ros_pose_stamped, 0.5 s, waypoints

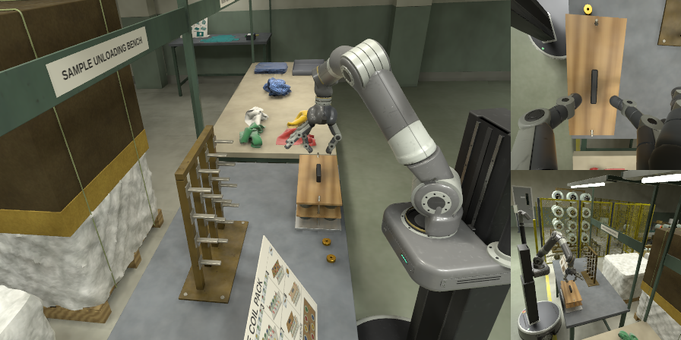R 257 -475 260, 7 12 -99, 97 -23 4, 49, tips 0 -37 176, 30 124 157, 0 35 178, -30 124 157. Base. Camera 592 766 902, -5 -87 -50, -99 9 -5
pose: {position: {x: 0.2569, y: -0.4754, z: 0.2601}, orientation: {x: -0.783, y: -0.618, z: -0.062, w: 0.026}}
gripper: {position: 0.0491}
thumb: {thumb_x: 0.0000, thumb_y: -0.0373, thumb_z: 0.1757}
index: {index_x: 0.0303, index_y: 0.1241, index_z: 0.1571}
middle: {middle_x: 0.0000, middle_y: 0.0352, middle_z: 0.1781}
ring: {ring_x: -0.0303, ring_y: 0.1242, ring_z: 0.1571}
base: {forward: 0.0000, left: 0.0000, turn_left: 0.000}

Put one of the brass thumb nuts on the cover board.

pose: {position: {x: 0.2573, y: -0.4753, z: 0.2597}, orientation: {x: -0.783, y: -0.618, z: -0.061, w: 0.032}}
gripper: {position: 0.0497}
thumb: {thumb_x: 0.0000, thumb_y: -0.0374, thumb_z: 0.1756}
middle: {middle_x: 0.0000, middle_y: 0.0353, middle_z: 0.1780}
ring: {ring_x: -0.0303, ring_y: 0.1243, ring_z: 0.1570}
base: {forward: 0.0000, left: 0.0000, turn_left: 0.151}
